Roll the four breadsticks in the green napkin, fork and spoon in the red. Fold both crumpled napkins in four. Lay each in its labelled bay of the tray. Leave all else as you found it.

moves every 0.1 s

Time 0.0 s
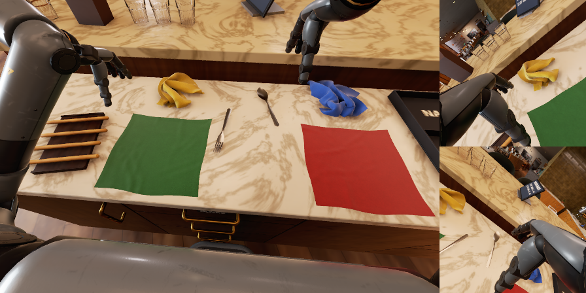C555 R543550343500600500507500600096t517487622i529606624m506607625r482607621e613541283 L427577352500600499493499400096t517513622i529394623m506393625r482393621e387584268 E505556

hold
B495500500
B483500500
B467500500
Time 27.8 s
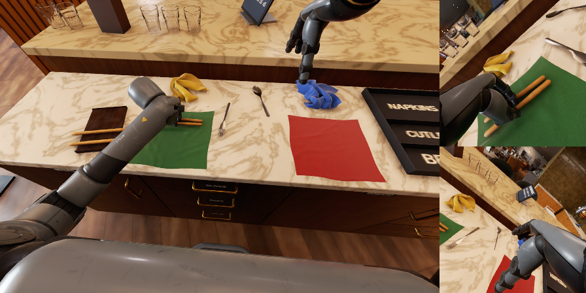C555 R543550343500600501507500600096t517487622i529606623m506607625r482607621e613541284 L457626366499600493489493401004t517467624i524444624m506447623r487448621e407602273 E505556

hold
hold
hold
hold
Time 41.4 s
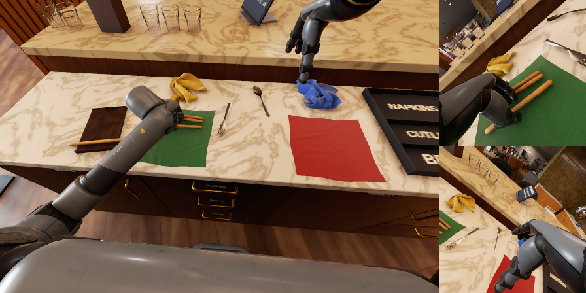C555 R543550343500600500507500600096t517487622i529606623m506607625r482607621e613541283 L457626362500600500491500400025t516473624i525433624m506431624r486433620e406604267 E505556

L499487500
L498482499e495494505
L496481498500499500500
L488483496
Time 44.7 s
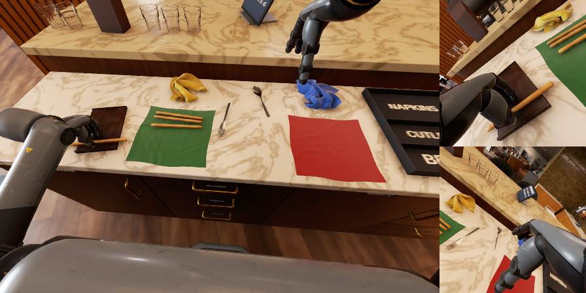C555 R543550343500600500507500600096t517487622i529606623m506607625r482607621e613541283 L390623340500600500512500401024t516473624i525433624m506433624r486433620e393597230 E505556

L500506500
L500505500
hold
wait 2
Lt501497500i500502500m500502500r500502501
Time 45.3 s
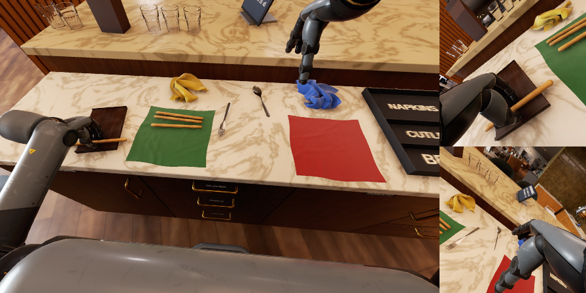C555 R543550343500600500507500600096t517487622i529606623m506607625r482607621e613541283 L390625341500600500512500401023t516473624i525433624m506433624r486433620e393598229 E505556

Lt501495500i500504500m500504500r500504501
Lm500504500r500504500
Lt500494499i500504500m500505500r501506500
Lt500494499i500504500m500505500r501506500
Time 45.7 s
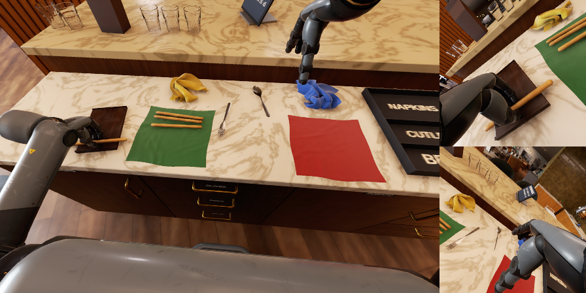C555 R543550343500600500507500600096t517487622i529606623m506607625r482607621e613541283 L390625341500600500512500401014t517469624i525438624m506438624r486439621e393598230 E505556

Lt500495500i500504500m500505500
Lt500496500i500504500m500505500r501506500
Lt500501500i500504500m500499500r501506500
Li500505500m500499500r501506500
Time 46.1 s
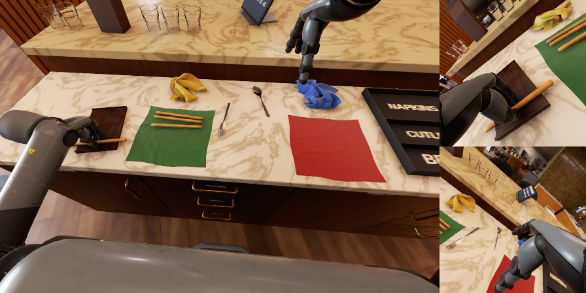C555 R543550343500600500507500600096t517487622i529606623m506607625r482607621e613541283 L390624341500600500512500401010t516468624i525442625m506441625r487445622e393598229 E505556

Lt501495498i500501499m500502499r500502499
Lt501490498i500501499m500504499
Lr500501499
L500501499
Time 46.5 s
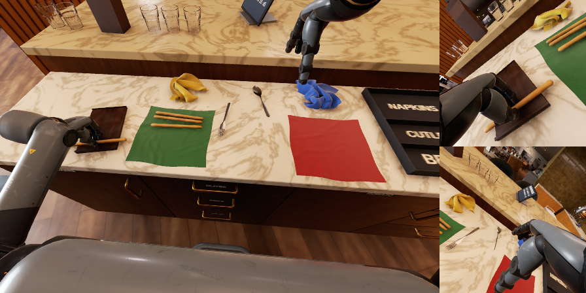C555 R543550343500600500507500600096t517487622i529606623m506607625r482607621e613541283 L390625341500600500512500401008t517467624i525442624m506442625r487444621e393598230 E505556

Li500502499
Lt501493498i500503499
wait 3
L500494500
L500486500
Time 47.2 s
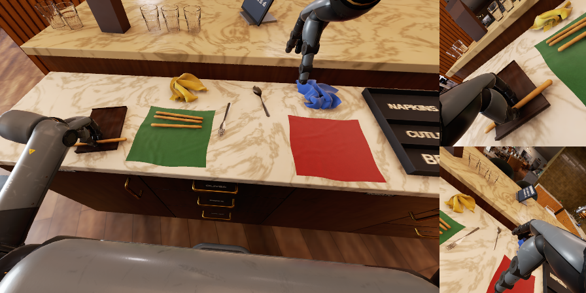C555 R543550343500600500507500600096t517487622i529606623m506607625r482607621e613541283 L390624340500600500512500401008t517466624i525441624m506442625r487445621e393597229 E505556

L500481500
L502481500
L510486502500501500500
L519492504500502500500
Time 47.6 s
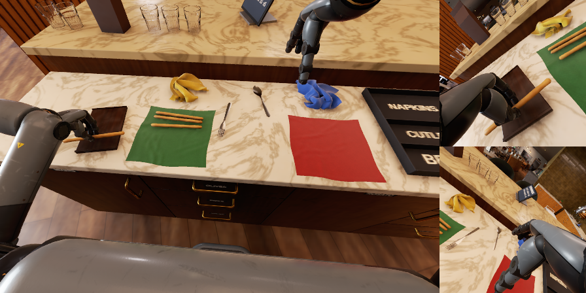C555 R543550343500600500507500600096t517487622i529606623m506607625r482607621e613541283 L392616341500600500512500401008t517466624i525441624m506442625r487445621e391596231 E505556

L529495506500503500500
L538496508500504499500
L545498509500505499500
L547498510500505500500
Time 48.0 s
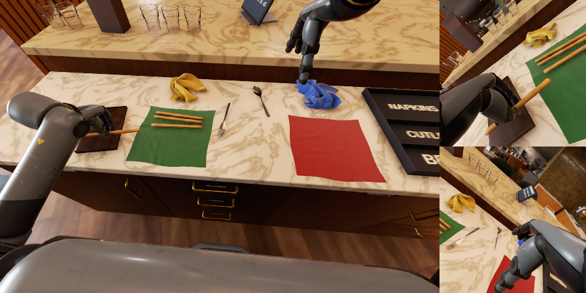C555 R543550343500600500507500600096t517487622i529606623m506607625r482607621e613541283 L407615344500600500506500400008t517466624i525441624m506442625r487445621e392597237 E505556

L546499510500505500500
L543499509500505500500
L540501508500504499500
L537502508500504499500
